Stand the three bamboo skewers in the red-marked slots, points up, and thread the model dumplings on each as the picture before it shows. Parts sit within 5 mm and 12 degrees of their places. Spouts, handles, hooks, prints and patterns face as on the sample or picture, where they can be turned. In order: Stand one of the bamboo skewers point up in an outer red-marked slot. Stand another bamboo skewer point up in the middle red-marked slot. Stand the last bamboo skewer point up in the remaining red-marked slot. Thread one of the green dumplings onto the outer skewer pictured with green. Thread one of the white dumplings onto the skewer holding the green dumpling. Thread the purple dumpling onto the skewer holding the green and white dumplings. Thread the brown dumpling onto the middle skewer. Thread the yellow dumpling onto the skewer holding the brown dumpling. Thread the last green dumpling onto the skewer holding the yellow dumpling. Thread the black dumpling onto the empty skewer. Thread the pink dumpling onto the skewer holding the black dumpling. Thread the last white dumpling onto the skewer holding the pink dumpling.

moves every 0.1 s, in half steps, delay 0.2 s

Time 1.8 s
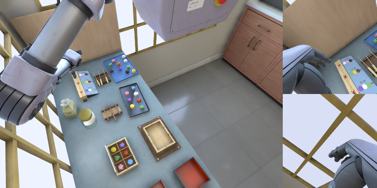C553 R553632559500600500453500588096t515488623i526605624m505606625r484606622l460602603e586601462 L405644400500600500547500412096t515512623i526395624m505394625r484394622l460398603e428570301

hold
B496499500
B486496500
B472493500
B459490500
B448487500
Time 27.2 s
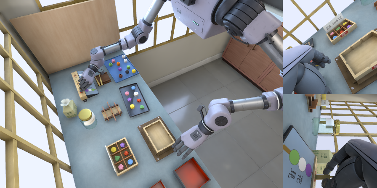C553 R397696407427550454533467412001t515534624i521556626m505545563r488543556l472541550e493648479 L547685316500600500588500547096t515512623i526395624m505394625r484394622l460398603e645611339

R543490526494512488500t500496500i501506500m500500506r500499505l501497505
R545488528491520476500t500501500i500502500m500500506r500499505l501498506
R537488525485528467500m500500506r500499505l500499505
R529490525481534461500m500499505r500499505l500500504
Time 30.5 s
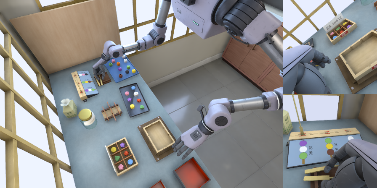C553 R423705437509586450401511502006t515531624i522561626m505544574r489540566l473538560e521657487 L547685316500600500588500547096t515512623i526395624m505394625r484394622l460398603e645611339

R500508500
R500508500
hold
R500502500
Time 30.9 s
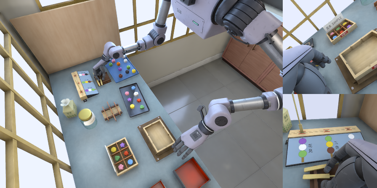C553 R423707437509586450401511502006t515531624i522561626m505544574r489540566l473538560e521657487 L547685316500600500588500547096t515512623i526395624m505394625r484394622l460398603e645611339

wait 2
R498500500t500502500i500497500
R496500500t500505500i499494500
Rt500505500i499494500
Rt500505500i499493500
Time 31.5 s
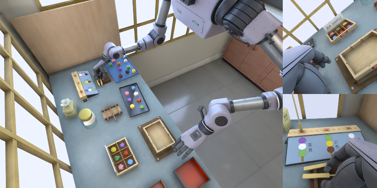C553 R422707437509586450401511502005t515532624i522560626m505544574r489540566l473538560e520657487 L547685316500600500588500547096t515512623i526395624m505394625r484394622l460398603e645611339

Rt500501500
Rt500505498i499494497m500500499l500500499
Rt501509497i499490495m500500497r500500497l500500497
R500500500t502513495i499489494
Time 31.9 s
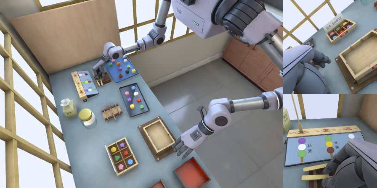C553 R422707437508586450401511502000t515534625i521555627m505544574r489540566l473538560e520657487 L547685316500600500588500547096t515512623i526395624m505394625r484394622l460398603e645611339

R500492500m500500497r500500497
R500480500t503513496i499489496m500500497r500500497l500500498
R500472500504496506500t503512497m500500497l500500498
R500466498505488514500t503511497m500500497r500500497l500500498
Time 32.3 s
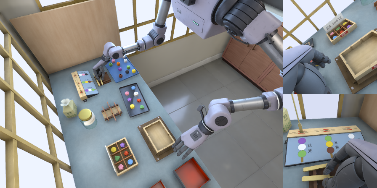C553 R422706437509586450401511502000t514536624i521554625m505544571r489540563l473538557e520657487 L547685316500600500588500547096t515512623i526395624m505394625r484394622l460398603e645611339

R498460496509480524500i499488495m500500497r500501497l500500498
R492458496515472533500
R486464493517468539500m500500497r500501498l500501498
R482470491516466543500
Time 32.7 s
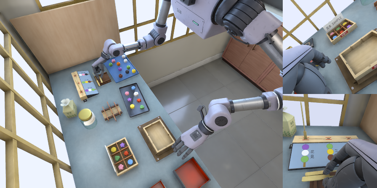C553 R421698437502590456400497491000t514537624i521554626m505544567r488541559l473538554e523658487 L547685316500600500588500547096t515512623i526395624m505394625r484394622l460398603e645611339

R478476491516466543500m500500497r500501498l500501498
R476480491517466541500
R476484489516466543500
R476490491516466543500m500501499r500501499l500501499
